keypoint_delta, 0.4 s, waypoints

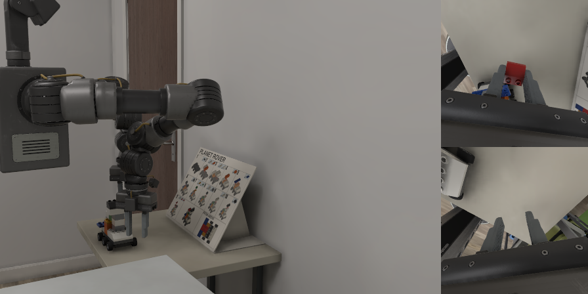R -241 479 1336, -1 100 0, 97 1 -26, 39. L -325 462 1625, 0 100 0, 100 0 6, 31. Base. Camera 571, 0 16 99, 100 -1 0

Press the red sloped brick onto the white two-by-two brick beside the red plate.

R500500500 L479479440487500510515500487 B501500500
